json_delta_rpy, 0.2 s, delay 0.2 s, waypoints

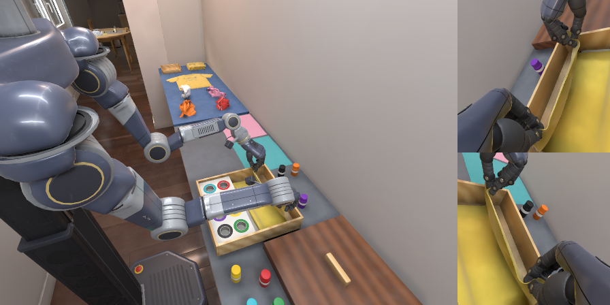R 569 -128 102, 1 1 -100, 81 59 1, 0, tips 14 51 120, 22 54 126, 4 56 126, -12 48 122, -27 51 109. L 574 83 111, 1 0 -100, -75 66 -1, 0, tips 15 -47 123, 22 -55 127, 2 -46 125, -13 -47 121, -28 -48 109. Base. Camera 221 -514 750, 28 73 -63, 93 -37 -1

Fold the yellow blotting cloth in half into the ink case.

{"right": {"position": {"x": 12.9, "y": -1.1, "z": 25.7}, "rotation": {"roll": 0.6, "pitch": -0.9, "yaw": -0.5}, "thumb": {"thumb_x": 6.0, "thumb_y": 23.5, "thumb_z": -14.1}, "index": {"index_x": -3.1, "index_y": -20.9, "index_z": -10.0}, "middle": {"middle_x": 0.5, "middle_y": -11.0, "middle_z": -6.0}, "ring": {"ring_x": 0.0, "ring_y": -0.1, "ring_z": 0.0}, "little": {"little_x": -0.1, "little_y": 0.0, "little_z": 0.0}}, "left": {"position": {"x": 16.3, "y": -0.1, "z": 28.7}, "rotation": {"roll": -1.2, "pitch": -1.0, "yaw": 0.5}, "thumb": {"thumb_x": 4.9, "thumb_y": -31.2, "thumb_z": -19.0}, "index": {"index_x": -3.4, "index_y": 26.8, "index_z": -12.0}, "middle": {"middle_x": 2.7, "middle_y": 8.7, "middle_z": -5.3}, "ring": {"ring_x": 0.1, "ring_y": -0.5, "ring_z": -0.2}, "little": {"little_x": 0.1, "little_y": -0.7, "little_z": 0.0}}, "base": {"forward": -0.1, "left": 0.3, "turn_left": 0.0}}
